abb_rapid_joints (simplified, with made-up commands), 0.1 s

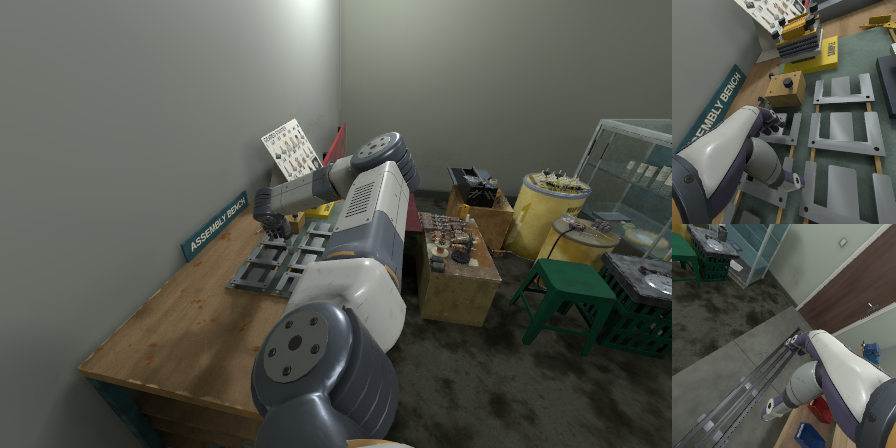R joints 96 15 -73 84 -121 94 -117, 625 1 275, 0 0 -100, 100 0 0, 96, tips 15 -12 123, 21 106 124, 4 106 125, -13 107 122, -28 104 102. L joints 117 61 95 90 -59 -48 -66, -5 818 54, 18 5 -98, 25 -97 -1, 84, tips 15 3 124, 21 -97 125, 4 -96 126, -12 -97 121, -28 -97 106. Torso joints 672. Base. Head 83 31. Camera 61 89 557, 10 85 -52, 99 -12 0
T_ROB_R: MoveAbsJ [96.1,14.6,-72.9,83.7,-120.6,94.2,-116.7], v10, fine, tool0;
T_ROB_R: g_MoveTo 96.0;
T_ROB_R: Set_thumb [14.9,-12.0,123.1];
T_ROB_R: Set_index [21.1,105.6,124.2];
T_ROB_R: Set_middle [3.9,106.3,125.3];
T_ROB_R: Set_ring [-12.5,106.7,121.6];
T_ROB_R: Set_little [-28.1,104.4,102.2];
T_ROB_L: MoveAbsJ [116.9,61.3,94.6,90.1,-59.5,-48.3,-66.0], v10, fine, tool0;
T_ROB_L: g_MoveTo 84.0;
T_ROB_L: Set_thumb [15.0,2.6,124.2];
T_ROB_L: Set_index [20.8,-96.6,125.5];
T_ROB_L: Set_middle [4.1,-96.4,125.7];
T_ROB_L: Set_ring [-12.4,-97.1,121.4];
T_ROB_L: Set_little [-28.2,-97.0,105.7];
Set_torso [672.3];
Set_base [0.0,0.0,0.0];
Set_head [83.1,31.5];

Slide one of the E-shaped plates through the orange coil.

T_ROB_R: MoveAbsJ [96.1,14.5,-72.8,83.6,-120.6,94.2,-116.7], v10, fine, tool0;
T_ROB_L: MoveAbsJ [115.5,59.6,97.4,87.2,-65.1,-35.2,-45.1], v150, fine, tool0;
T_ROB_L: Set_thumb [14.9,2.6,124.2];
T_ROB_L: Set_index [21.3,-96.4,125.5];
T_ROB_L: Set_middle [4.1,-96.3,125.8];
T_ROB_L: Set_ring [-12.4,-96.9,121.5];
T_ROB_L: Set_little [-28.1,-97.0,105.7];
Set_base [0.1,0.0,0.0];
